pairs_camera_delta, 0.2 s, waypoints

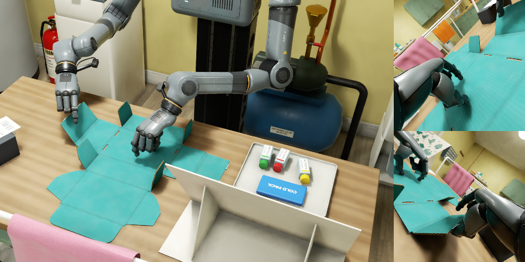R -377 -43 1502, 3 97 22, 13 22 -97, 26, tips 16 17 124, 26 75 125, 6 44 75, -13 40 67. L -149 57 1453, -16 85 51, 66 -29 69, 26, tips 17 -17 123, 26 -75 125, 6 -44 75, -13 -40 67. Base. Camera 1001, 3 -77 -64

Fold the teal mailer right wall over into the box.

R: position x=+16 y=-7 z=-18 rotation rx=+1.7 ry=-0.2 rz=+0.2 grip=-1 thumb thumb_x=+1 thumb_y=+1 thumb_z=+0 index index_x=+0 index_y=+0 index_z=+0 middle middle_x=+0 middle_y=+0 middle_z=+1 ring ring_x=+0 ring_y=+0 ring_z=+0 | L: position x=-1 y=+9 z=+9 rotation rx=+0.0 ry=-0.6 rz=+0.1 grip=+2 thumb thumb_x=+5 thumb_y=+2 thumb_z=+1 index index_x=+0 index_y=+0 index_z=+0 middle middle_x=+0 middle_y=+0 middle_z=+0 ring ring_x=+0 ring_y=+0 ring_z=+0 | base forward=+0 left=+0 turn_left=+0.0
